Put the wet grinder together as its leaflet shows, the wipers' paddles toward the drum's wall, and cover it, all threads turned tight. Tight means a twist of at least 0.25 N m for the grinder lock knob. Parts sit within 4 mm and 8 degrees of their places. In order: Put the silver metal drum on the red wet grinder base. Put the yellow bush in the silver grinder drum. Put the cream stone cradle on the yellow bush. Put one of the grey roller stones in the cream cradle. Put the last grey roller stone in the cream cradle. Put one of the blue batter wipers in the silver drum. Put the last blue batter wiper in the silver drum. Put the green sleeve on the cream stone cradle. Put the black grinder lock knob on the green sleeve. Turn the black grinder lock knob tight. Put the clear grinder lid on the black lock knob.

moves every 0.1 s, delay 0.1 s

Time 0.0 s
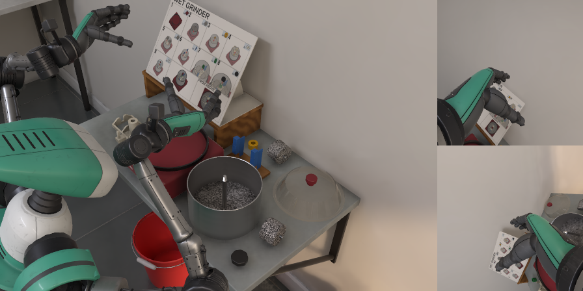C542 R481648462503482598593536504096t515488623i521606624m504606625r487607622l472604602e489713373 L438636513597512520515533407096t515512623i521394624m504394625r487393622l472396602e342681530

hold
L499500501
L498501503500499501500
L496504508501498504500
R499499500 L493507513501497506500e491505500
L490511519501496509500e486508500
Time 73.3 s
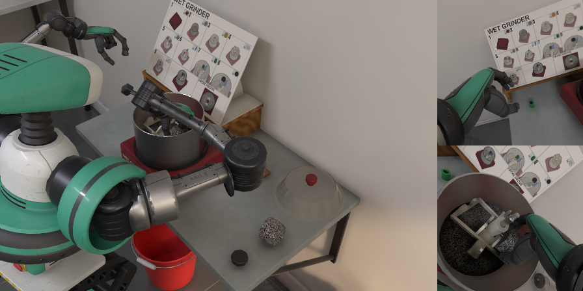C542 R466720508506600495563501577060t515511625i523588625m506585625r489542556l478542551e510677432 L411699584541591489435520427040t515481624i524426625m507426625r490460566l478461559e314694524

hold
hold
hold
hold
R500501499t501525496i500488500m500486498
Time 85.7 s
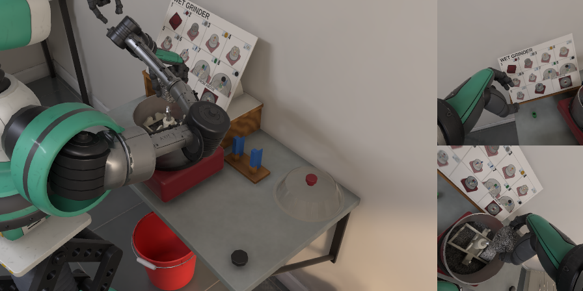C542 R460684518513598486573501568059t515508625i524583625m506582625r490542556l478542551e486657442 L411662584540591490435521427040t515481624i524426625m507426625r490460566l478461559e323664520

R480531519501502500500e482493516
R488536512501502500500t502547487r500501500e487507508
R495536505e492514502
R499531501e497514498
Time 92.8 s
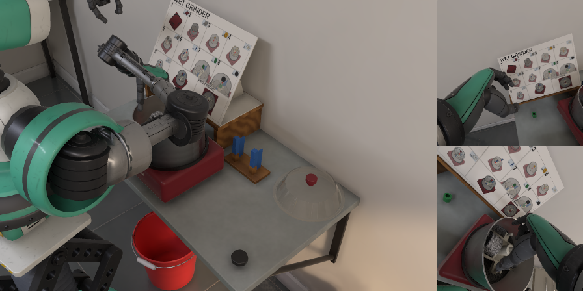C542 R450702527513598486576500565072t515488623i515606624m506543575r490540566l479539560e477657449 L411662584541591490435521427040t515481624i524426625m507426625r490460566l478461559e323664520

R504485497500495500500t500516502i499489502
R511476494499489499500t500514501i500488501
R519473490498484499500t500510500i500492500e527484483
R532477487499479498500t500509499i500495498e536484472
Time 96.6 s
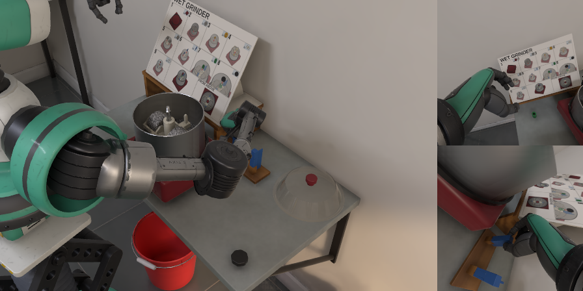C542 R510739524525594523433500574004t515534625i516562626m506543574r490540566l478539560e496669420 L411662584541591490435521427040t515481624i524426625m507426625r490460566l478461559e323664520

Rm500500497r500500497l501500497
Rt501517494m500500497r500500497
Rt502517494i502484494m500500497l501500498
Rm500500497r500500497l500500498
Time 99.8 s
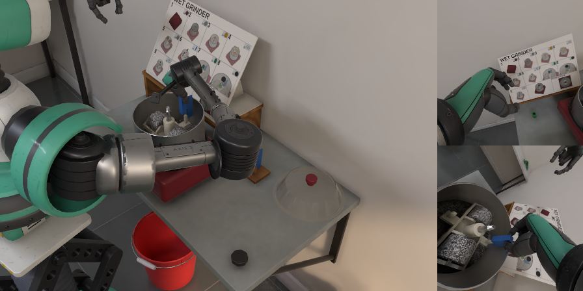C542 R469701526528592529436495577003t515535624i516560625m507545563r490543556l478542551e504652417 L411662584541591490435521427040t515481624i524426625m507426625r490460566l478461559e323664520

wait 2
R501501500
R502502500501499499500
R503503501501498499500
R503503501502498499500
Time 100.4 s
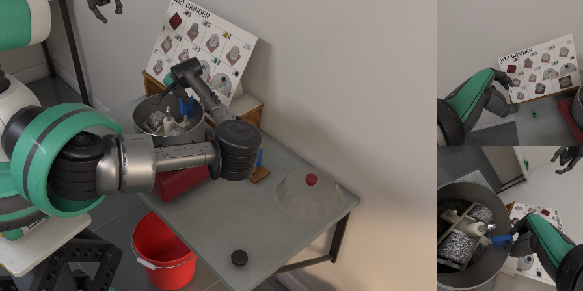C542 R470702526528591530435495576003t515535624i516560625m507545563r490543556l478542551e504653417 L411662584541591490435521427040t515481624i524426625m507426625r490460566l478461559e323664520

R503504501502498499500
R502505501
R501505500
R500505500
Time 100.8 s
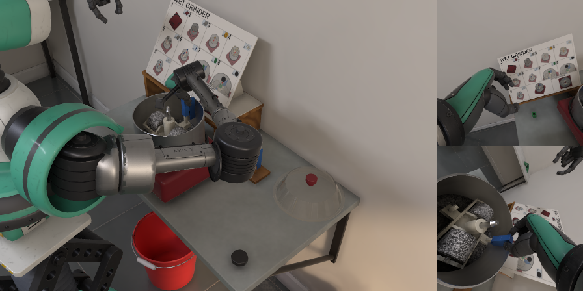C542 R471704527528590532433495574003t515535624i516560625m507545563r490543556l478542551e504654416 L411662584541591490435521427040t515481624i524426625m507426625r490460566l478461559e323664520

R500506500
R500506500
R500506499e500499500
R500505499
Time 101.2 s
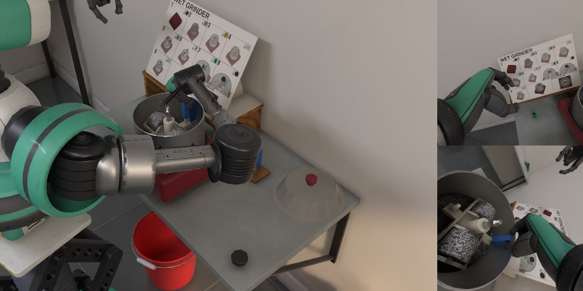C542 R471706527528591532433495574003t515535624i516560625m507545563r490543556l478542551e503654416 L411662584541591490435521427040t515481624i524426625m507426625r490460566l478461559e323664520

R500505500
R500506500
R500506500
R500505500
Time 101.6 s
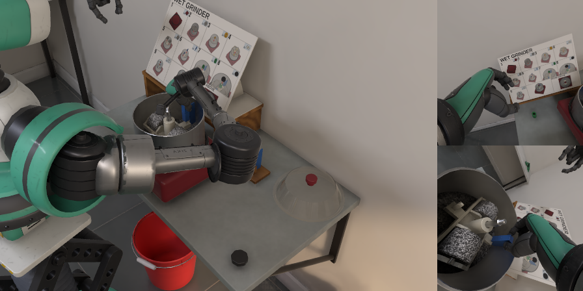C542 R471708527528591532433495574003t515535624i516560625m507545563r490543556l478542551e503655417 L411662584541591490435521427040t515481624i524426625m507426625r490460566l478461559e323664520

R500505500t503517494
R500505499
R500506499
R500505499500501500500
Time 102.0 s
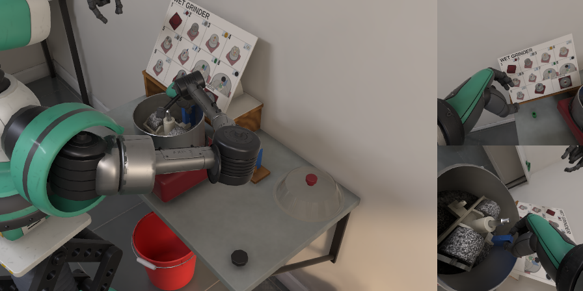C542 R471711527528590532433495574003t516535624i516560625m507545563r490543556l478542551e503656417 L411662584541591490435521427040t515481624i524426625m507426625r490460566l478461559e323664520

R500504500
hold
hold
hold
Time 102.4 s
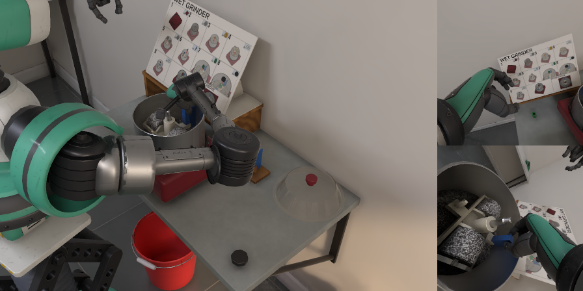C542 R471711527529590532434494575002t515535624i516561625m507545563r490543556l478542551e503656417 L411662584541591490435521427040t515481624i524426625m507426625r490460566l478461559e323664520

Rt501509498i501492498
R500501499t501500500i500499500
Rt500499500i500501500
Rt500498500i500501500
Rt500498500i500502500
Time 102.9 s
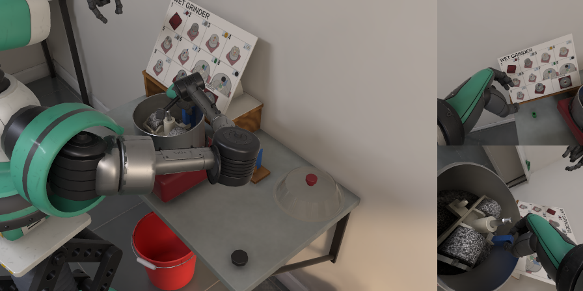C542 R471711527529590532434495575005t515534625i515562626m507545563r490543556l478542551e503656417 L411662584541591490435521427040t515481624i524426625m507426625r490460566l478461559e323664520

R500499500t501498500i500502500
R500494500t501495500i500504500m500499504r500498504l500499503
R500487500t500495500i500503500r500499503
R502479499m500498505r500498507l501498506
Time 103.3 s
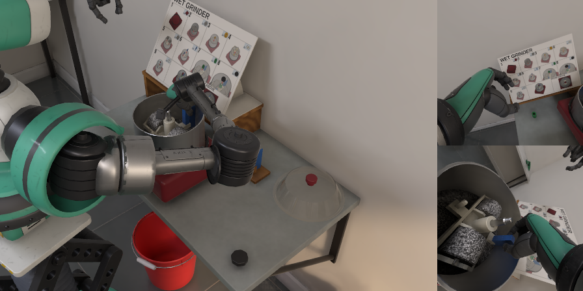C542 R471710527529590532434495575010t516530625i515566626m507544565r490542558l478541552e503656416 L411662584541591490435521427040t515481624i524426625m507426625r490460566l478461559e323664520

R505474498m500500506l501500504
R514473495499500499500t500497500i500502500r500500504
R524477492497500499500m500501504r500500502l500500502
R537486488496499499500r500500502
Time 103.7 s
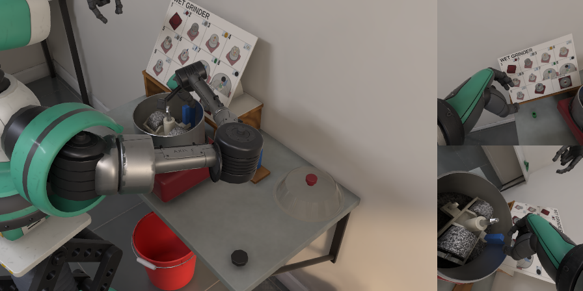C542 R474702526529590531434495575014t515527625i515568626m507543571r490541564l478540557e504652415 L411662584541591490435521427040t515481624i524426625m507426625r490460566l478461559e323664520

R546495485496499499500m500500502e507491483
R550504484495500499500l500500501
R550510484495500499500
R548517484495500499500l501499501
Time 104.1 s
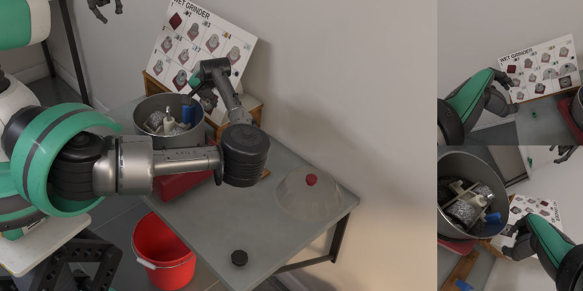C542 R491699520530592526434501575017t515525625i515569626m507543573r490541565l478540559e507649409 L411662584541591490435521427040t515481624i524426625m507426625r490460566l478461559e323664520

R546521485495499498500
R543527486495499498500
R539532487495500498500
R532536490495500498500e497508505
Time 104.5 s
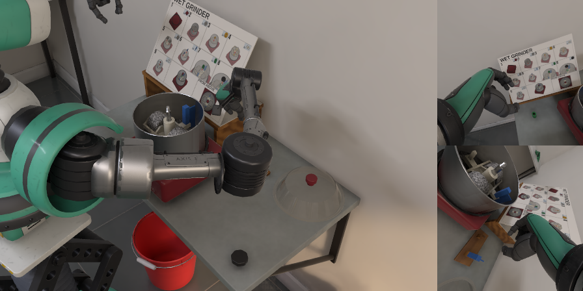C542 R512709513532593519433508574017t515525625i515569626m507543574r490541566l479539560e507653405 L411662584541591490435521427040t515481624i524426625m507426625r490460566l478461559e323664520

R525536492496500499500
R517532495497500499500
R510528496498500499500
R505519498
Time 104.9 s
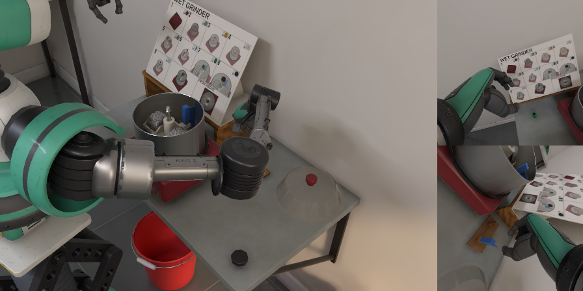C542 R521723510533593514433513573017t515525625i515569626m507543574r490541566l479539560e505657408 L411662584541591490435521427040t515481624i524426625m507426625r490460566l478461559e323664520

R502512499
R501506500
hold
R500500500
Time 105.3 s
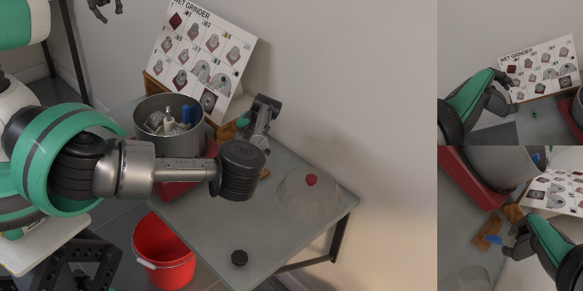C542 R522728509534593514433513573017t515525625i515569626m507543574r490541566l479539560e505658409 L411662584541591490435521427040t515481624i524426625m507426625r490460566l478461559e323664520

hold
hold
R501505500
R502511499
R502518499499501500500
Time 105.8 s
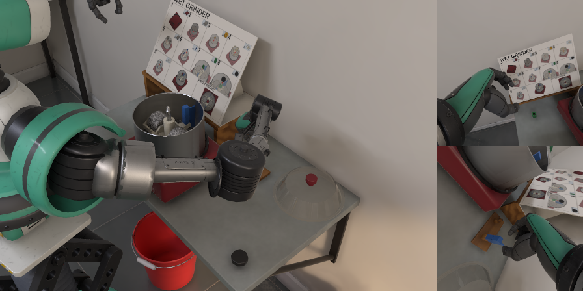C542 R523730509534593514433514573017t515525625i515569626m507543574r490541566l479539560e504659409 L411662584541591490435521427040t515481624i524426625m507426625r490460566l478461559e323664520

R501521500t500503500i500496500
R500519500t500506500i500494500
R500514500i500494500
R500508500t500505500i500494500
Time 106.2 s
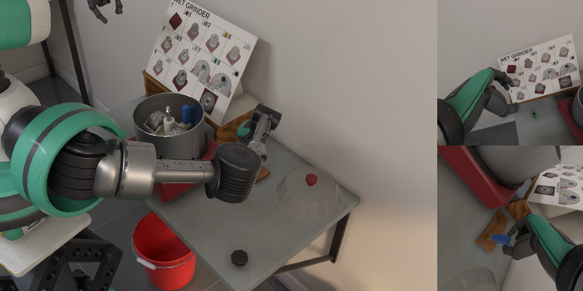C542 R523738509534593513434514573009t515530625i516564626m507543574r490541566l479539560e502663411 L411662584541591490435521427040t515481624i524426625m507426625r490460566l478461559e323664520

Rt500504500i501494500
Rt500505500i501494500
Rt500503499i500496499
Rt500509497i501490496m500500499r500500499l500500499
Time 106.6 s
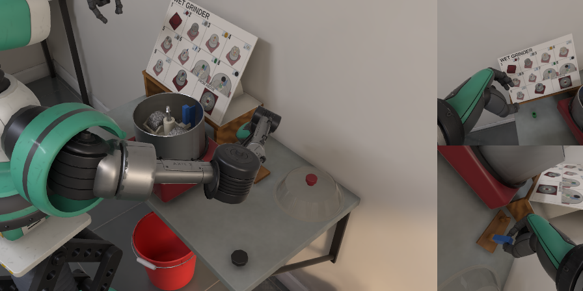C542 R523739509534593513434514573005t515532625i516560626m507543574r490541566l479539560e502663412 L411662584541591490435521427040t515481624i524426625m507426625r490460566l478461559e323664520

Rt501515495i502484494m500500497r500500497l500500497
Rt501518494i503483493l501500497
Ri503483494m500500497r500500497
Rm500500497r500500497l501501497
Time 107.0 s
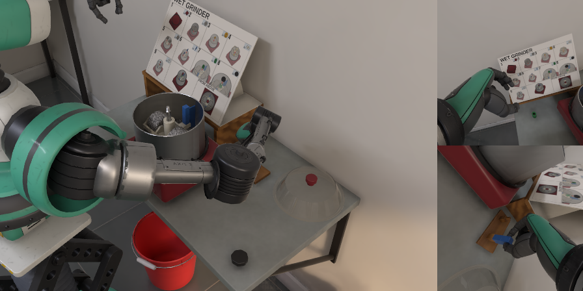C542 R523739509534593513434514573003t515533624i516559625m507544571r490540563l479539557e502663412 L411662584541591490435521427040t515481624i524426625m507426625r490460566l478461559e323664520

Rm500500497
Rt502517494m500500497r500500497l500500498
Rm500500497r500501497l500500498
R500498500
